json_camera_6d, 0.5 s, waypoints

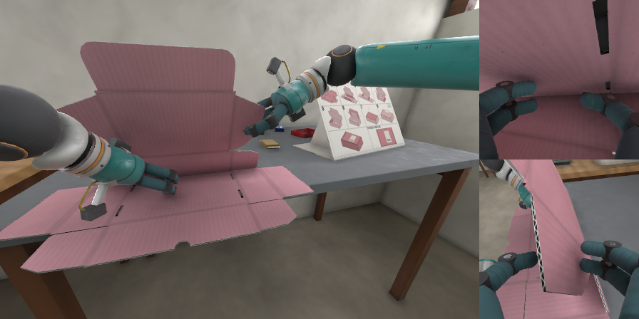R 5 -62 363, -84 53 6, -16 -35 92, 47, tips 0 -33 130, 12 32 131, -12 31 130. L -183 55 383, 18 39 90, -97 -7 23, 48, tips 0 33 130, 12 -33 131, -12 -32 130. Base. Camera 202, 0 -93 -36
{"right": {"position": [0.005, -0.062, 0.363], "rotation": [-0.513, -0.769, -0.382, -0.160, -0.352, 0.922], "gripper": 0.047, "thumb": [0.000, -0.033, 0.130], "index": [0.012, 0.032, 0.131], "middle": [-0.012, 0.031, 0.130]}, "left": {"position": [-0.183, 0.055, 0.383], "rotation": [-0.149, 0.919, -0.365, -0.972, -0.068, 0.227], "gripper": 0.048, "thumb": [0.000, 0.033, 0.130], "index": [0.012, -0.033, 0.131], "middle": [-0.012, -0.032, 0.130]}, "base": [0.000, 0.000, 0.000]}

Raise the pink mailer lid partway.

{"right": {"position": [0.013, -0.040, 0.349], "rotation": [-0.477, -0.728, -0.492, -0.223, -0.442, 0.869], "gripper": 0.046, "thumb": [0.000, -0.033, 0.130], "index": [0.012, 0.031, 0.130], "middle": [-0.012, 0.030, 0.130]}, "left": {"position": [-0.184, 0.061, 0.383], "rotation": [-0.157, 0.913, -0.375, -0.973, -0.078, 0.218], "gripper": 0.049, "thumb": [0.000, 0.033, 0.130], "index": [0.012, -0.034, 0.132], "middle": [-0.012, -0.032, 0.131]}, "base": [0.000, 0.000, 0.000]}
